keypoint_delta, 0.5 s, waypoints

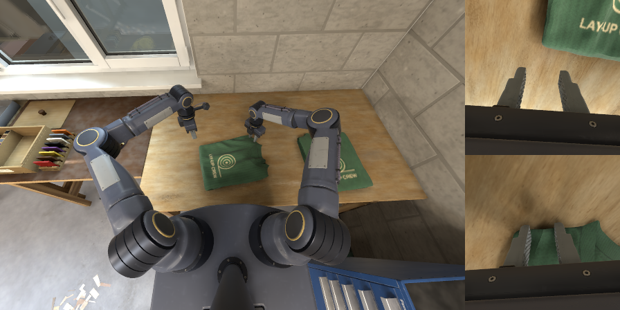R 119 809 563, 0 100 0, 67 0 -74, 29. L -191 671 495, 0 100 0, 31 0 -95, 40. Base. Head -2 61. Camera 1584, 0 88 48, 100 0 0

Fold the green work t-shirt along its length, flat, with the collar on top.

R500503500506499492496499504 L500500500 B500500500 E500500
